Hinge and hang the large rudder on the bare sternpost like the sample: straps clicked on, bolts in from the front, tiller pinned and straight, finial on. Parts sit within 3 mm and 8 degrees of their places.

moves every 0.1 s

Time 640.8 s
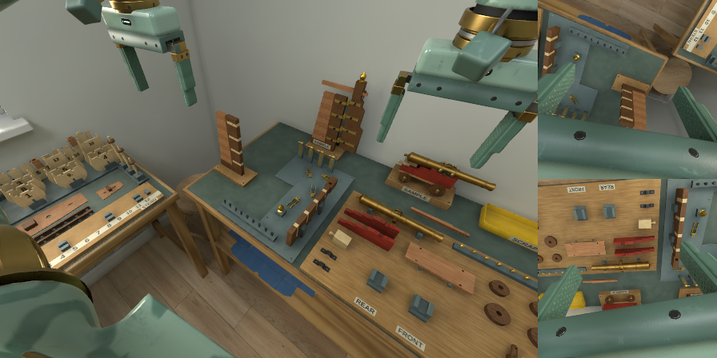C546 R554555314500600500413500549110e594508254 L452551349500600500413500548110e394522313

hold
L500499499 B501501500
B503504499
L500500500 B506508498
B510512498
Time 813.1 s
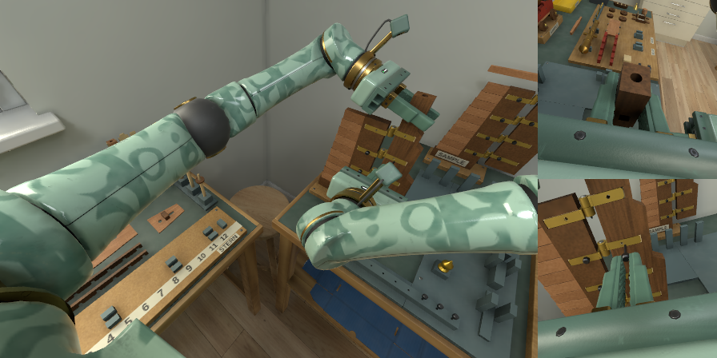C546 R557581331569512572572501431007e577537269 L568556333571531436433499425022e471555327

R501499500
hold
hold
R499500501500499500500
R499500503
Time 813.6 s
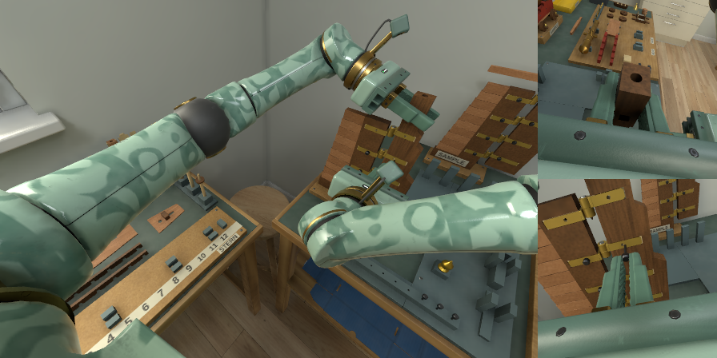C546 R557581331568512572573501431007e578537269 L568556333571531436433499425022e471555328

R500500504500499500500
R501499504
R502499504500499500500
R502499503
R501499501
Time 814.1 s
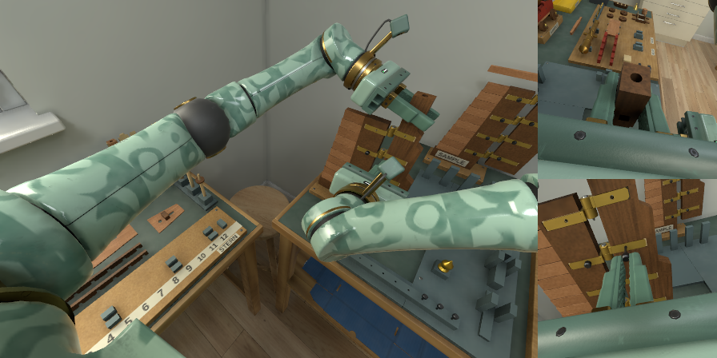C546 R558581334567512573574501432007e578537269 L568556333571531436433499425022e471555328

hold
hold
R503499503
R506499507
R506499507
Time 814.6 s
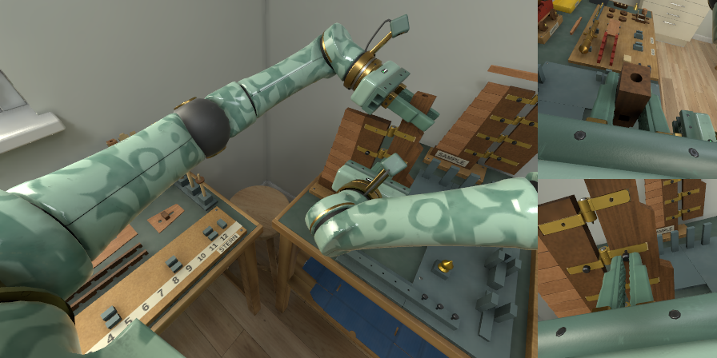C546 R560581336567512573574501432007e579537269 L568556333571531436433499426022e471555327

R505499505
R504499504
R503499503
R502499502
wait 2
R501499500
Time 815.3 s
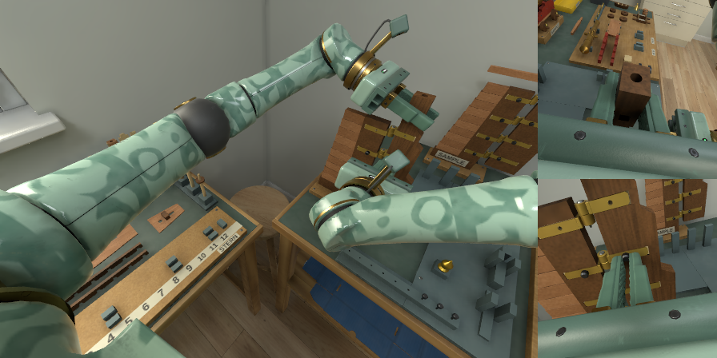C546 R561581337567512573574500432007e579537269 L568556333571531437434499425022e471555328

R499499499500500500510
R499499499500500500509
R498499498
R495499494
R492499491
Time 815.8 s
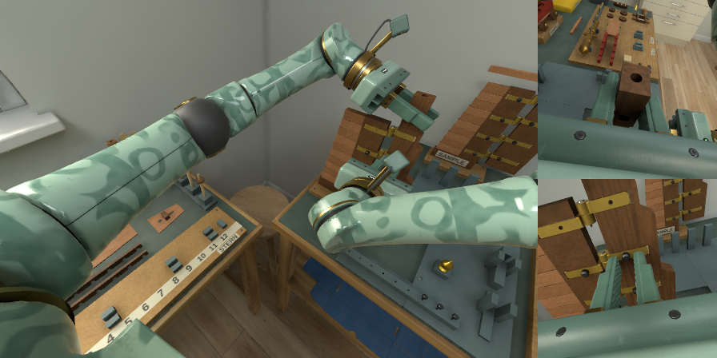C546 R561581336567512573574501432016e579537269 L568556333571531436433499425022e471555327

R491500489
R492501487499500501500
R493505481495500505500
R496508475490500509500
R502513471484500514500
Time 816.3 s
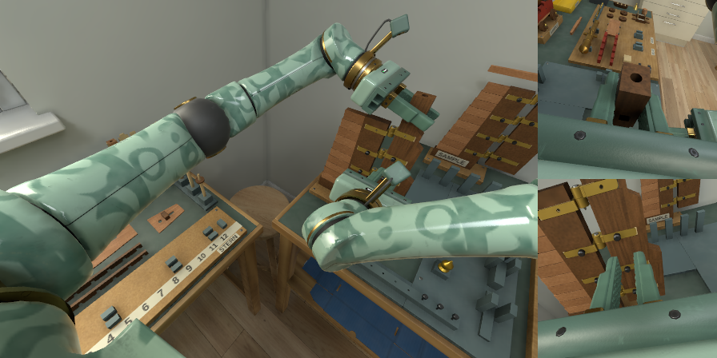C546 R557583328565522572574501433016e581537268 L568556333571531436433499426022e471555327

R507518468480500518500
R510520467477500521500
R511521466475500522500
R511520466475499522500
R511520465475499522500e538513467
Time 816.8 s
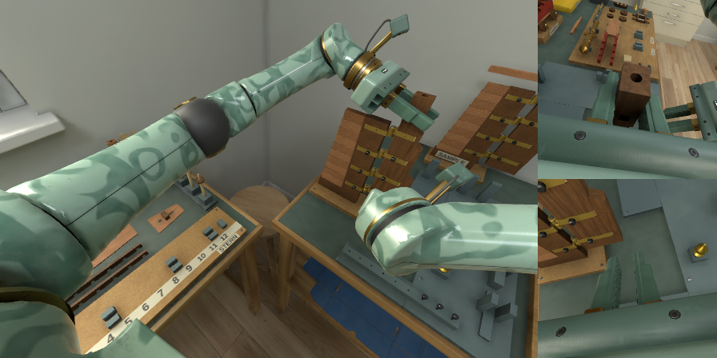C546 R562593311548569554574500433016e600538256 L568556333571531436433499425022e471555328

R511519465475500522500e535515466
R511518465475500522500
R510517464475499522500
R509517464475499522500
R508517468477500519500
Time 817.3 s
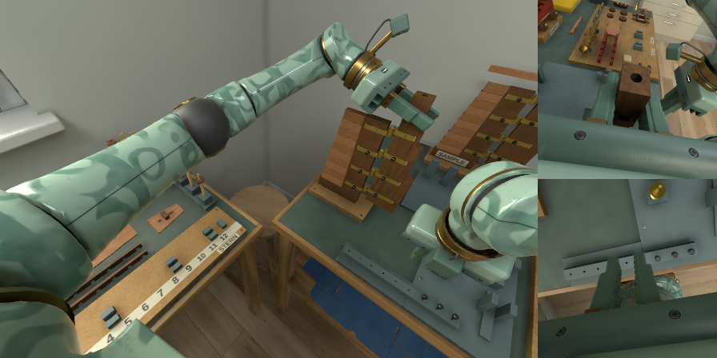C546 R567603293513598516575501434016e615545238 L568556333571531436433499425022e470555328

R507518472480500516500
R505519479486500512500
R504519487491500508500
R502516493
R500511497
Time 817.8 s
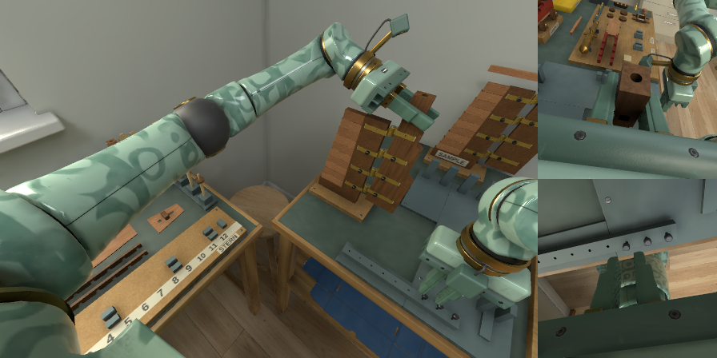C546 R570613283493600493575500434016e618552231 L568556333571531436433499425022e470555328

R499505499500500500500
hold
hold
hold
R499505500
R499510499
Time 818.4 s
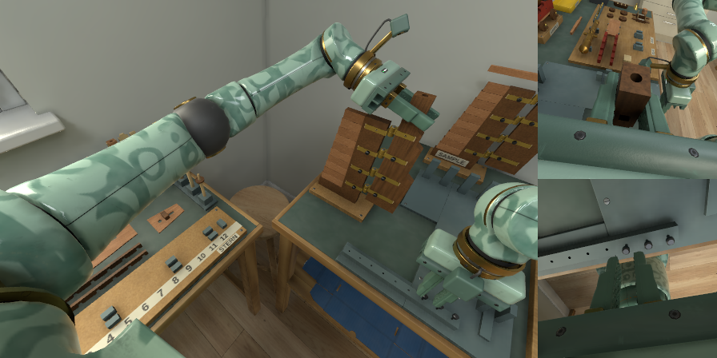C546 R570615284493600493575500434016e618553232 L568556333571531436433499425022e471555328

R500509499
R500505499
hold
hold
R499499500500500500484
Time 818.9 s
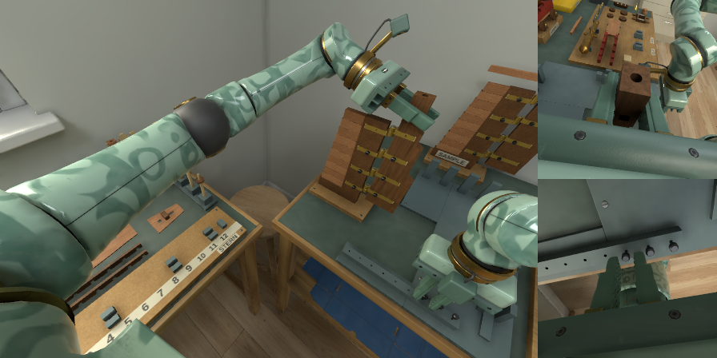C546 R570618283493599493575500434016e618555231 L568556333571531436433499425022e471555328

hold
hold
hold
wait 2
R499494499
R499490499
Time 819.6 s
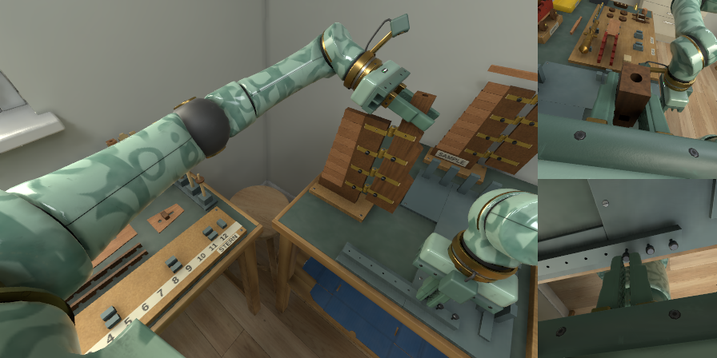C546 R570617283493599493575500434007e618555232 L568556333571531436433499425022e471555328

R500487499
R500488499
R499488501501500499500
R498487503502500497500
R495483509506500494500
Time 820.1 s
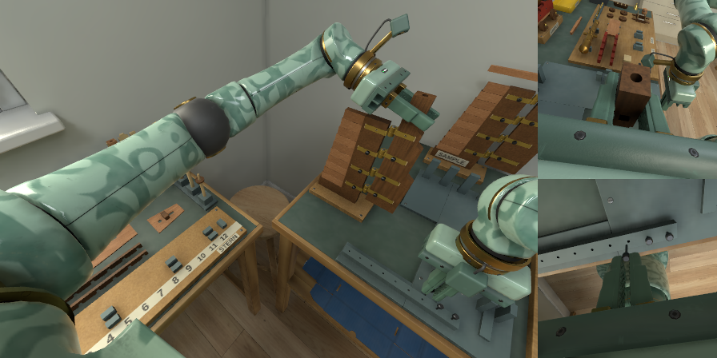C546 R570611284495600494575500434007e618551232 L568556333571531436433499425022e471555328

R491479517511500491500
R488476526517500486500
R485475532521499482500
R483474536523499480500
R482474537524499480500
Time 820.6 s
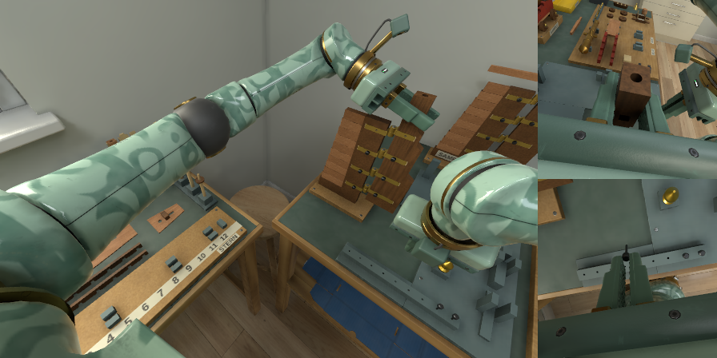C546 R563598300525593528576500434007e611541244 L568556333571531436433499426022e471555328

R482473537525499479500
R482472536525499479500
R481471536526499479500e461483531
R481471536525499480500e457488529
R480471535525499480500
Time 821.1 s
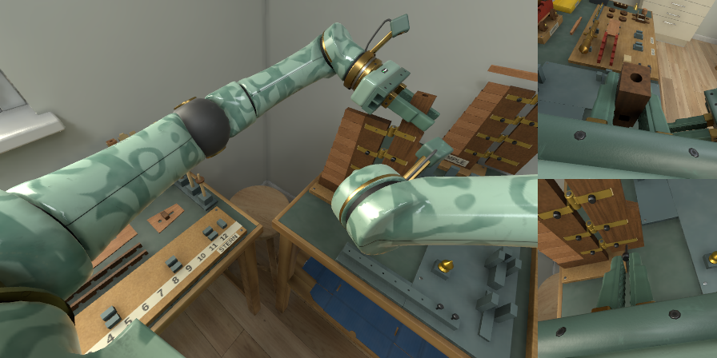C546 R553583320553557563576500436007e591531261 L568556333571531436433499426022e471555328

R481470534525499480500
R483472532524499481500
R486474531521500483500
R491480526516500487500
R497486520511500491500
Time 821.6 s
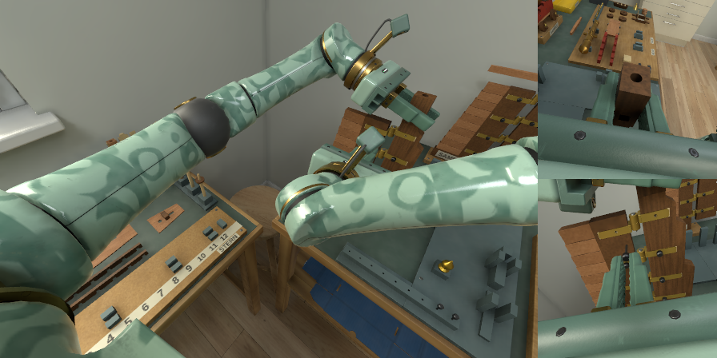C546 R546571336563513576577501436007e571529270 L568556333571531436433499426022e471555327

R503493513506500495500
R504497508
R503499503
hold
hold
hold
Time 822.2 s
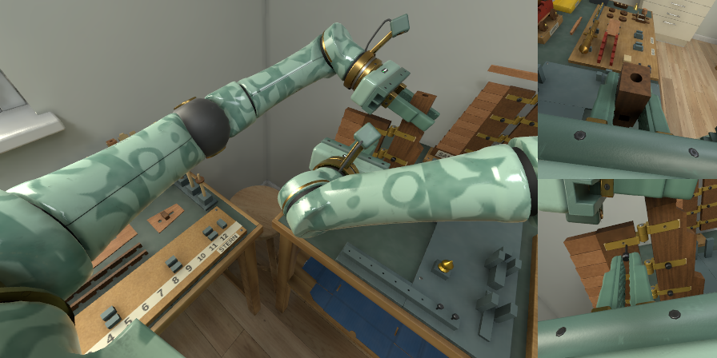C546 R547569339563509577577501436007e570530271 L568556333571531436433499425022e471555328

R500499501499499500500
R500499503
R501499504
R501500504
R502499504
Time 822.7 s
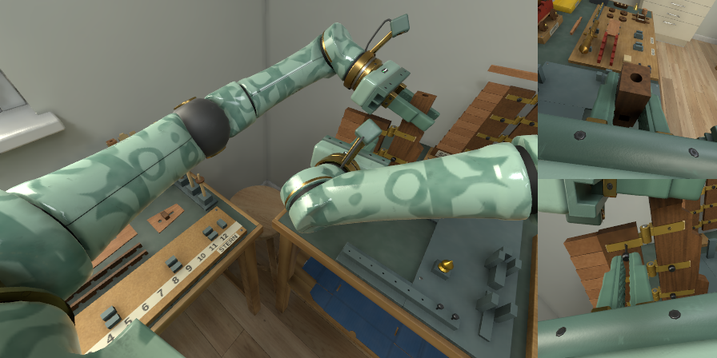C546 R548570341563510577578500437007e570530271 L568556333571531436433499425022e471555328

R502499503
R502499501
hold
hold
R503499503
